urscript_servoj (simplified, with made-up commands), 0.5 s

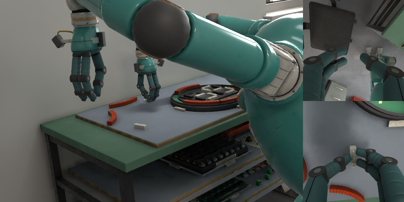R joints 109 70 -70 95 99 -91 -100, 546 -220 62, -4 4 -100, -87 49 6, 6, tips 0 -12 145, 12 12 146, -12 11 147. L joints 150 95 -95 105 -66 105 -49, 451 345 239, 1 5 -100, 0 -100 -5, 24, tips 0 21 145, 12 -20 146, -12 -20 146. Torso joints 355. Base. Camera -9 1137 463, 36 -89 -27, -93 -35 -9
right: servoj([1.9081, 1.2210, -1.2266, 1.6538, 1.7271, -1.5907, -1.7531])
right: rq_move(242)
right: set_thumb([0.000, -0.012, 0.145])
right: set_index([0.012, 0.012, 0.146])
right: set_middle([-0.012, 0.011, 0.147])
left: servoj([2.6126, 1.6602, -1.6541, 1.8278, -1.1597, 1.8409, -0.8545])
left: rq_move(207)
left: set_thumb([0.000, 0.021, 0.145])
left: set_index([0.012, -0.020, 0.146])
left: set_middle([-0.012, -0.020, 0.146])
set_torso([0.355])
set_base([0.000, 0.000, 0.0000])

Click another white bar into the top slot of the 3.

right: servoj([1.8788, 1.5711, -1.2117, 1.9351, 1.8266, -1.5754, -1.8026])
right: rq_move(255)
right: set_thumb([0.000, 0.002, 0.138])
right: set_index([0.012, 0.000, 0.141])
right: set_middle([-0.012, -0.002, 0.142])
left: servoj([2.6141, 1.6601, -1.6532, 1.8279, -1.1594, 1.8423, -0.8536])
left: rq_move(208)
set_base([0.000, 0.000, 0.0001])
